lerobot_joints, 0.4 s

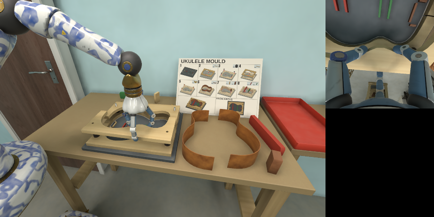R joints 27 38 -43 96 29 59 34, 323 -405 93, -1 1 -100, -38 -92 -1, 74, tips 0 -40 146, 36 22 146, -45 26 146. Torso joints 500. Base. Camera -118 -612 463, 84 20 -51, 21 -98 -4
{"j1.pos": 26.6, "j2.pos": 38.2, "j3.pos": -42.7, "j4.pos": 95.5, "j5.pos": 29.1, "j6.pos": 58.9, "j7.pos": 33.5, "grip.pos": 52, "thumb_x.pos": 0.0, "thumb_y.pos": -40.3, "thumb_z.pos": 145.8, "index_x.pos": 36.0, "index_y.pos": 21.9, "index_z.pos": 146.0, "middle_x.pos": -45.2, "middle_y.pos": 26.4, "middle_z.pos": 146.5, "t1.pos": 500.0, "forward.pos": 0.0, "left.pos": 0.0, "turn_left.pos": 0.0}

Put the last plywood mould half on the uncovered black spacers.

{"j1.pos": 26.8, "j2.pos": 38.5, "j3.pos": -42.5, "j4.pos": 95.5, "j5.pos": 29.3, "j6.pos": 58.7, "j7.pos": 33.3, "grip.pos": 41, "thumb_x.pos": -1.0, "thumb_y.pos": -26.5, "thumb_z.pos": 141.9, "index_x.pos": 11.0, "index_y.pos": 15.8, "index_z.pos": 138.9, "middle_x.pos": -12.4, "middle_y.pos": 11.0, "middle_z.pos": 137.5, "t1.pos": 500.1, "forward.pos": 0.0, "left.pos": 0.0, "turn_left.pos": 0.0}
